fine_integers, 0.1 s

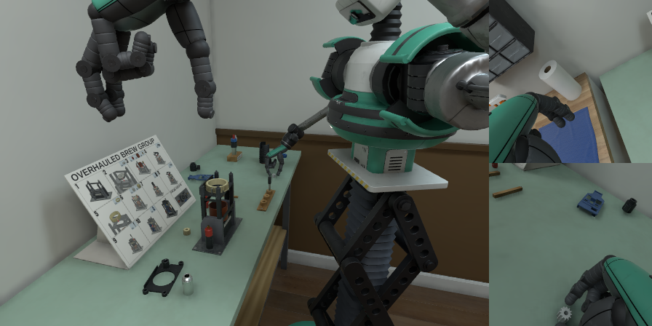R 155 -557 21, 3 27 -96, 99 -13 -1, 12, tips 15 28 124, 15 66 125, 6 44 74, -10 40 66, -22 39 59. L 459 416 504, 0 0 -100, -98 18 0, 80, tips 15 1 124, 24 -94 126, 7 -95 126, -10 -40 66, -22 -39 59. Base. Camera 397 722 551, -8 -94 -35, -100 9 -2
15470,-55686,2099,-22156,-19391,-2944,1213,1495,2765,12397,1531,6593,12519,632,4362,7422,-976,4017,6597,-2150,3944,5943,45869,41555,50408,20127,-24058,36,8049,1486,97,12439,2415,-9445,12564,661,-9460,12576,-983,-4045,6571,-2164,-3936,5907,0,0,0

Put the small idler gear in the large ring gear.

15471,-55720,2077,-22171,-19401,-2927,888,1495,3165,12397,1531,6193,12519,597,4366,7343,-989,4006,6548,-2182,3965,5915,45859,41577,50410,20126,-24058,35,8061,1496,119,12431,2412,-9460,12562,657,-9475,12576,-986,-4082,6562,-2146,-3937,5913,-5,9,2
